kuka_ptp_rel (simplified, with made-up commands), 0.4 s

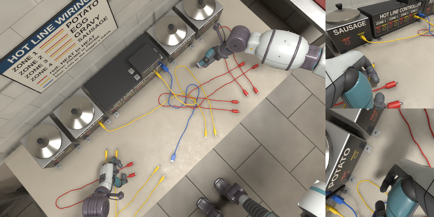R joints 73 69 -66 91 -82 60 -69, 710 -392 86, 21 87 -45, 5 -47 -88, 12, tips 24 35 133, 26 81 135, 9 54 93. L joints 113 58 -126 106 -88 22 -150, 635 207 33, -28 -33 -90, -92 37 15, 14, tips 24 -34 133, 26 -83 135, 9 -54 93. Torso joints 501. Base. Camera 539 7 1260, 13 -12 -98, -73 -68 -2

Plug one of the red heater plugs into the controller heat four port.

R: PTP_REL {A1 0.02, A2 -0.01, A3 0.03, A4 -0.07, A5 0.06, A6 0.03, A7 -0.08}
R: GRIP(12.2)
L: PTP_REL {A1 -2.99, A2 -1.17, A3 2.66, A4 0.24, A5 -6.59, A6 0.32, A7 6.71}
L: GRIP(14.4)
